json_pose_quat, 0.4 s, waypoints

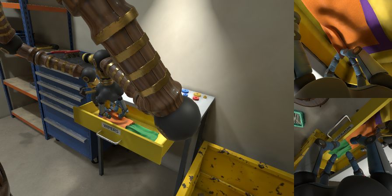R 444 -17 909, 25 10 -96, 94 20 26, 34, tips 0 -27 178, 45 0 179, 0 27 179, -45 0 179. L 596 187 780, 42 -11 -90, -89 -25 -39, 0, tips 0 1 173, 140 0 161, 0 -17 179, -45 0 179. Base. Camera -60 -602 1342, 73 55 -41, 63 -77 8
{"right": {"position": [0.444, -0.017, 0.909], "rotation": [0.066, 0.620, 0.773, 0.116], "gripper": 0.034, "thumb": [0.000, -0.027, 0.178], "index": [0.045, 0.000, 0.179], "middle": [0.000, 0.027, 0.179], "ring": [-0.045, 0.000, 0.179]}, "left": {"position": [0.596, 0.187, 0.780], "rotation": [0.092, -0.762, 0.607, -0.205], "gripper": 0.000, "thumb": [0.000, 0.001, 0.173], "index": [0.140, 0.000, 0.161], "middle": [0.000, -0.017, 0.179], "ring": [-0.045, 0.000, 0.179]}, "base": [0.000, 0.000, 0.000]}

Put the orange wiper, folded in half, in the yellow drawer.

{"right": {"position": [0.444, -0.017, 0.908], "gripper": 0.035}, "left": {"position": [0.603, 0.187, 0.780], "rotation": [0.092, -0.762, 0.607, -0.206], "thumb": [0.000, -0.003, 0.170], "middle": [0.000, -0.003, 0.172], "ring": [-0.045, 0.000, 0.180]}, "base": [-0.007, -0.001, 0.005]}
